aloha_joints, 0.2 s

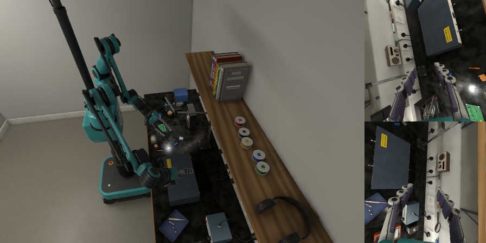R joints 64 51 120 46 92 29, 485 -681 373, 63 36 -69, 77 -16 62, 66. L joints -56 41 159 -22 50 146, 436 -291 275, 60 -37 -71, -77 0 -64, 50. Torso joints 401. Camera 378 -1183 1278, 13 69 -72, 98 -18 0
[-0.977, 0.715, 2.777, -0.386, 0.875, 2.549, 0.43, 1.111, 0.897, 2.099, 0.806, 1.611, 0.501, 0.57, 0.401]

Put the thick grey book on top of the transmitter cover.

[-0.977, 0.715, 2.776, -0.385, 0.875, 2.548, 0.43, 1.069, 0.714, 2.057, 0.828, 1.549, 0.676, 0.57, 0.401]
